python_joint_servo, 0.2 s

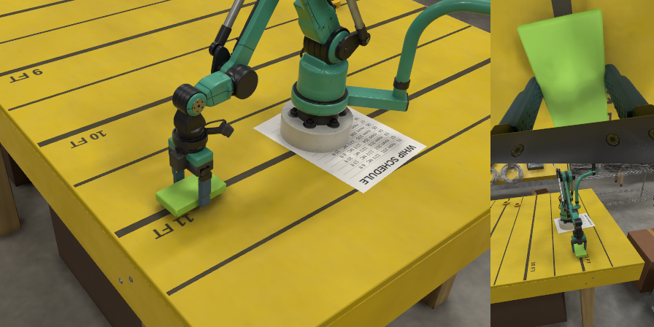R joints 39 34 145 0 90 1, 254 -204 27, 0 0 -100, 64 77 0, 59. Camera 1029 -29 696, -79 -9 -61, -14 99 4
arm.servo_j([0.677, 0.593, 2.535, 0.001, 1.574, 0.018])
arm.gripper.move(0.059)

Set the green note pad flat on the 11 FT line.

arm.servo_j([0.677, 0.642, 2.583, 0.000, 1.575, 0.019])
arm.gripper.move(0.049)
